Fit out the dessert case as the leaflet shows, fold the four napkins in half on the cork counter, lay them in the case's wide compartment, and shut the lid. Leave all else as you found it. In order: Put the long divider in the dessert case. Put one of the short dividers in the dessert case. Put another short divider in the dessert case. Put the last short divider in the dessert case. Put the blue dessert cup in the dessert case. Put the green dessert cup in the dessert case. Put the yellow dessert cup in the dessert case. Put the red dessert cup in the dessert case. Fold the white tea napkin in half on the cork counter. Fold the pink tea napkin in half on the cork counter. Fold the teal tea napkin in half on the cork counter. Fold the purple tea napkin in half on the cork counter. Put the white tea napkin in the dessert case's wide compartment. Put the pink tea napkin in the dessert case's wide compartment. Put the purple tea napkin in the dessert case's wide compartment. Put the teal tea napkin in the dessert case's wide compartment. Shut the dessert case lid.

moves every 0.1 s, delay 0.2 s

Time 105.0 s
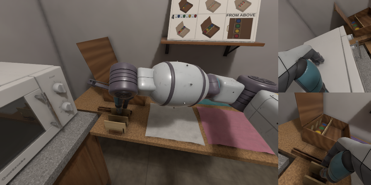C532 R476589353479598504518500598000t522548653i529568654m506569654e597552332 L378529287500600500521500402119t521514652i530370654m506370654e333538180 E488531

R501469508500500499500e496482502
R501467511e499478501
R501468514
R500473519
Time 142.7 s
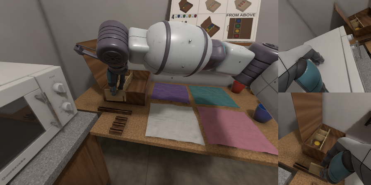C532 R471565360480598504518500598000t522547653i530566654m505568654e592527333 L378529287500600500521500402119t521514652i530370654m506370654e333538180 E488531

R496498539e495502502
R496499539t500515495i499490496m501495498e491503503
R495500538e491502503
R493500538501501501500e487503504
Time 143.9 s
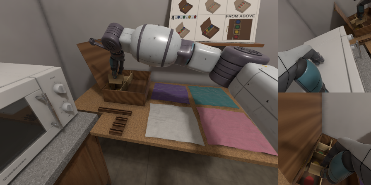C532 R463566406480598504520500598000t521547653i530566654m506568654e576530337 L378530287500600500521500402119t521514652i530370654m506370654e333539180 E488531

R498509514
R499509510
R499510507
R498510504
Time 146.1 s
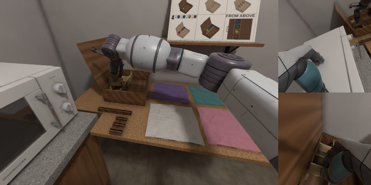C532 R460576416480598506526499597000t521547653i530566654m506568654e569535339 L378530287500600500521500402119t521514652i530370654m506370654e333539180 E488531

R500505501e500498500
R500504500
R500505499
R500506500t501515495m500494497
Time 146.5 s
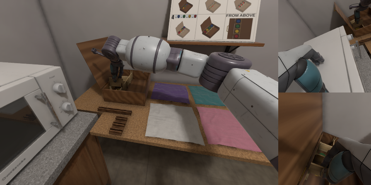C532 R460577417480598506526499597000t521547653i530566654m506568654e569535339 L378529287500600500521500402119t521514652i530370654m506370654e333539180 E488531

R500507500
R500506500
R500506500
R500505500
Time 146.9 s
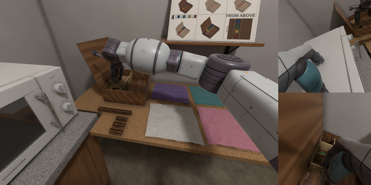C532 R460580417480598506526499597000t521547653i530566654m506568654e569536339 L378530287500600500521500402119t521514652i530370654m506370654e333539180 E488531

R500506500
R500506500
R500506500
R500506500
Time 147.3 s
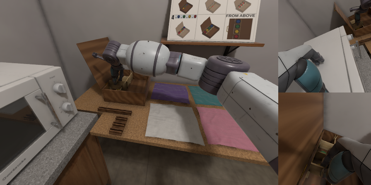C532 R460582417480598506526499597000t521547653i530566654m506568654e569538339 L378529287500600500521500402119t521514652i530370654m506370654e333539180 E488531

R500507500
R500507500
R500506500
R500506500
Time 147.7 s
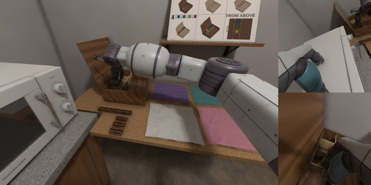C532 R460585417480598506526499597000t521547653i530566654m506568654e570539339 L378529287500600500521500402119t521514652i530370654m506370654e333539180 E488531

R500500500
hold
hold
hold
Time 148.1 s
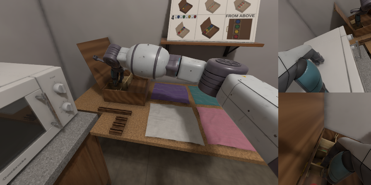C532 R460585417480598506526499597000t521547653i530566654m506568654e570540339 L378530287500600500521500402119t521514652i530370654m506370654e333539180 E488531

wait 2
Rt502515495i499489496m501496498
R500501500
R500502500
R500504500
R500505501
R500506501
R500507500
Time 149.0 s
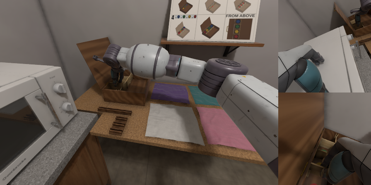C532 R460585417480598506526499597000t521547653i529566655m506568654e570540339 L378529287500600500521500402119t521514652i530370654m506370654e333539180 E488531

R500509500
R500501501
hold
hold
hold
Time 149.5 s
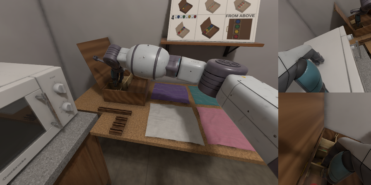C532 R460585417480598506526499597000t521547653i529566655m506568654e570540339 L378530287500600500521500402119t521514652i530370654m506370654e333539180 E488531

hold
R500498500500500501500
R500498500501500502500
R500498500501500503500
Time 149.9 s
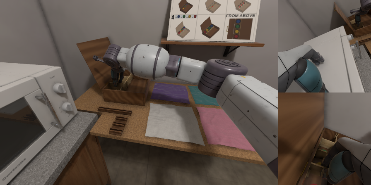C532 R460586417480598506526499597000t521547653i529566655m506568654e570540339 L378529287500600500521500402119t521514652i530370654m506370654e333539180 E488531

R500498500501500503500
R500499500500500502500
R500502499
R500504500
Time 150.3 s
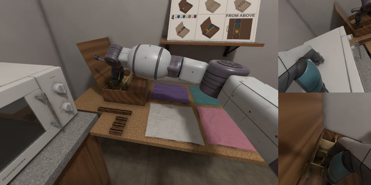C532 R460585417477597507526499597000t521547653i529566655m506568654e571541339 L378529287500600500521500402119t521514652i530370654m506370654e333539180 E488531

R500504500
R500504500
R500505500
R500506500
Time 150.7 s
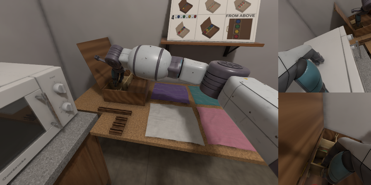C532 R460586417476597507526499597000t521547653i529566655m506568654e572542339 L378529287500600500521500402119t521514652i530370654m506370654e333539180 E488531

R500500500
hold
hold
hold
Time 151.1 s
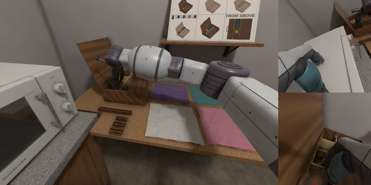C532 R460586417476597507526499597000t521547653i529566655m506568654e572542339 L378530287500600500521500402119t521514652i530370654m506370654e333539180 E488531

hold
hold
Rt503520493i500485494m500494498
R500502500t503523491i500483493m500493497
R500503500t503524491m500492497
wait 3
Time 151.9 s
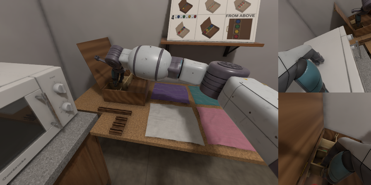C532 R460586417476597507526499597000t521547653i530566655m506568654e572542339 L378529287500600500521500402119t521514652i530370654m506370654e333539180 E488531

R499502501
R500501501
R500501500
R500500499
hold
R499501499
R500502499
hold
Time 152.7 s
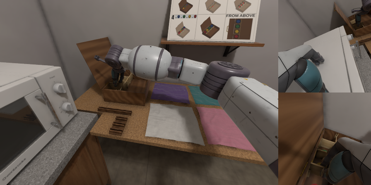C532 R460586416477597507526499597000t521547653i530566655m506568654e572542339 L378529287500600500521500402119t521514652i530370654m506370654e333539180 E488531

R500503500
hold
R499502500
R499501500
R498501500
R498500501
R499500502
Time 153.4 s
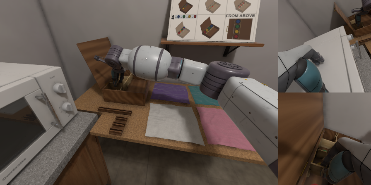C532 R460586416477597507526499597000t521547653i530566655m506568654e572542339 L378529287500600500521500402119t521514652i530370654m506370654e333539180 E488531

R499500500
R499501499
R499502499
R499503500
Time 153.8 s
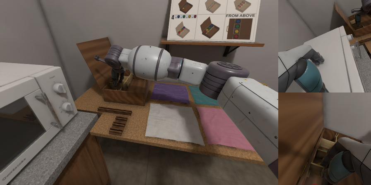C532 R460586416477597507526499597000t521547653i530566655m506568654e571542339 L378529287500600500521500402119t521514652i530370654m506370654e333539180 E488531

R500504500m500492496
hold
R500502500
R500501500501500501500
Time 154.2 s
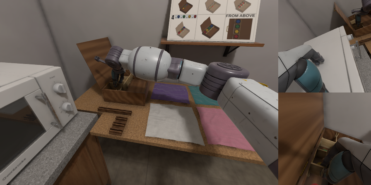C532 R460587416476597507526499597000t521547653i530566655m506568654e572543339 L378529287500600500521500402119t521514652i530370654m506370654e333539180 E488531

R500502500
R500503500
R500503500
R500503500
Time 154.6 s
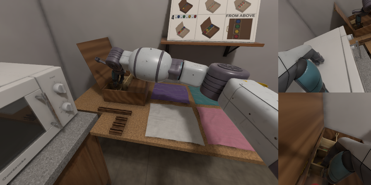C532 R460588416476597508526499597000t521547653i530566655m505568654e572544339 L378529287500600500521500402119t521514652i530370654m506370654e333539180 E488531

R500503500
R500503500
R500503500501500500500
R500503500
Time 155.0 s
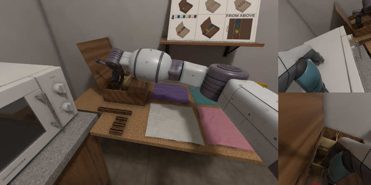C532 R460589416476597508526499597000t521547653i530566655m505568654e573544338 L378529287500600500521500402119t521514652i530370654m506370654e333539180 E488531

R500503500
R500503500
R500503500500500501500
R500503500
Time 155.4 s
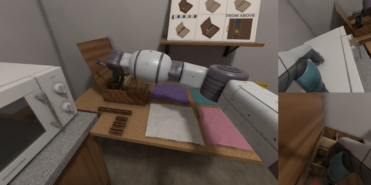C532 R460590417476597509526498597000t521547653i530566655m505568654e573545338 L378529287500600500521500402119t521514652i530370654m506370654e333539180 E488531

R500503500
R499503500
R499503500
R500503500i498483492m501491495
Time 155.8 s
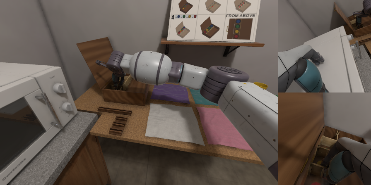C532 R460591416475596509526498597000t521547653i530566655m505568654e573546338 L378529287500600500521500402119t521514652i530370654m506370654e333539180 E488531

R500503500
R500503500
R500503500
R500503500i502484493m501492496
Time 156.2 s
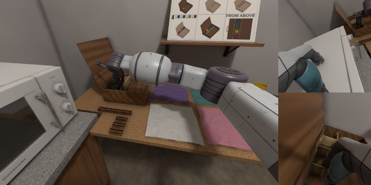C532 R460592416475596509526498597000t520547653i527566654m506567654e573547338 L378529287500600500521500402119t521514652i530370654m506370654e333539180 E488531

R500504500
hold
R499505501
R499504501i499483493
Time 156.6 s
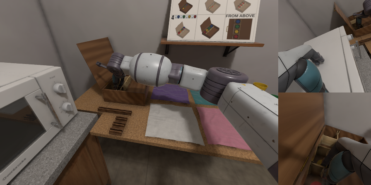C532 R460593417475596509526498597000t521547653i530566654m506567654e573547339 L377529287500600500521500402119t521514652i530370654m506370654e333539180 E488531

hold
R500504500
hold
R500501501
hold
Ri497482492
hold
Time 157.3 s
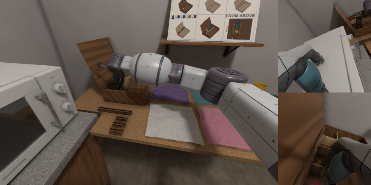C532 R460593417475596509526498596000t522547653i532565655m506567654e573548338 L378529287500600500521500402119t521514652i530370654m506370654e333539180 E488531

hold
Rt503519493i499486494m500494497
R500501500t501507498i500495498m500498499
Rt500499500i501500500m501500500
Ri500501500m500501500
Rt500499500
Ri500501500m500501500
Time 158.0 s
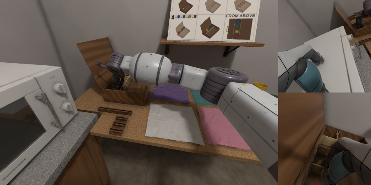C532 R460593417475596509526498597001t521546653i530566655m506568654e573547338 L378529287500600500521500402119t521514652i530370654m506370654e333539180 E488531

Rt500498500i500502500m500503500
Rt500494500i500510500m500507500
Rt501492500m500507500
Rt500495500
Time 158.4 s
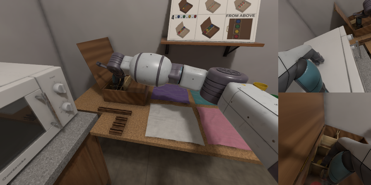C532 R460593417475596509526498597006t521543653i530569655m507571654e573548338 L378529287500600500521500402119t521514652i530370654m506370654e333539180 E488531

Rt500499500m499502500
hold
hold
hold
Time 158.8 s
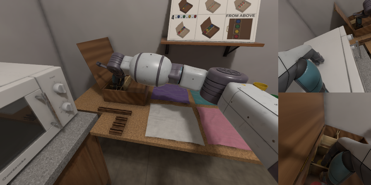C532 R460593417475596509526498597019t521538653i530577655m506577654e573548338 L378529287500600500521500402119t521514652i530370654m506370654e333539180 E488531

R500497500
R500494500
R500489500
R500485500t500499500i500502499m500502500
R503480498t500497500m500503500
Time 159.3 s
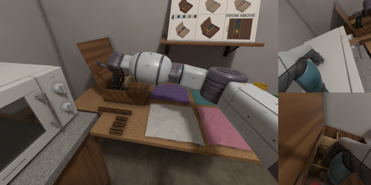C532 R460591417475596509526498597018t521538653i530577655m505577654e573547338 L378529287500600500521500402119t521514652i530370654m506370654e333539180 E488531

R507477494500499499500i500503500
R514474488499497498500e516484497
R521472482498496497500e524481495
R529471479498495497500e531481493
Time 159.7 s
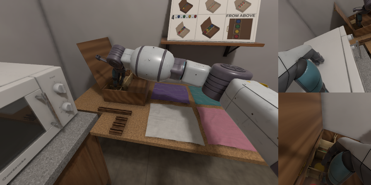C532 R461584416475596509526498597023t521536653i530579654m505579654e575544338 L378530287500600500521500402119t521514652i530370654m506370654e333539180 E488531

R534476476498496497500
R539482477498497497500
R543491478498499497500
R547495480e543497484
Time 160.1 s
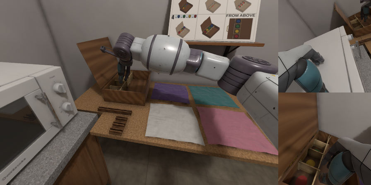C532 R474572406479598506520499598024t521535653i530580655m505580654e586537336 L378529287500600500521500402119t521514652i530370654m506370654e333539180 E488531

R548498480499500498500e543496482
R549499480499500498500
R548500479499501498500
R548499480499501498500
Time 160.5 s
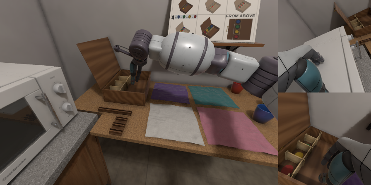C532 R493571398482598505519499598024t521535653i530580655m505580654e603536329 L377530287501600500521500402119t521514652i530370654m506370654e333539180 E488531

R548499480498501498500e541500475
R548499480498501498500e540497473
R548498479499501498500
R548498479499500498500
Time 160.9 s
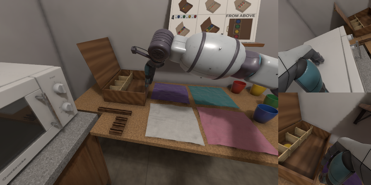C532 R512570389484599504520499598024t521535653i530580655m505580654e621537320 L378530287501600500521500402119t521514652i530370654m506370654e333539180 E488531

R548500480499500497500
R548499480e535501466
R548499480499501498500e534499464
R548499480499501498500e533499462
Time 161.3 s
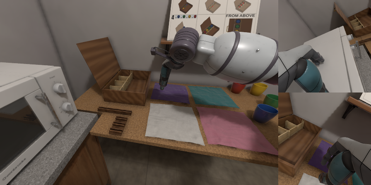C532 R530570382486599504521499598024t521535653i530580655m505580654e637537308 L377529287501600500521500402119t521514652i530370654m506370654e333539180 E488531

R548499480499501498500
R548499481499501498500
R548501483499501498500
R549502485499500498500
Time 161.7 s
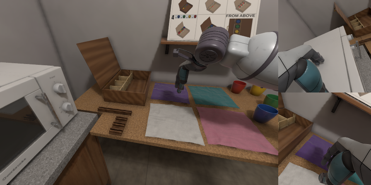C532 R552569373489599504522499598024t521535653i530580655m505580654e651537292 L377530287501600500521500402119t521514652i530370654m506370654e333539180 E488531

R549502486499500498500
R550501486499501498500
R549502486499501498500
R549502486499501498500
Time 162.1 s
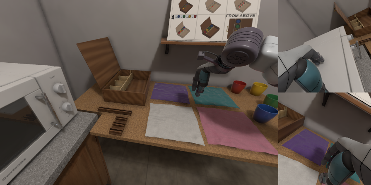C532 R570570368491600503522499597024t521535653i530580655m505580654e662539274 L377530287501600500521500402119t521514652i530370654m506370654e333539180 E488531

R549502485499501498500
R550502485499501498500
R550502486499500498500
R550502486499500498500e510504458
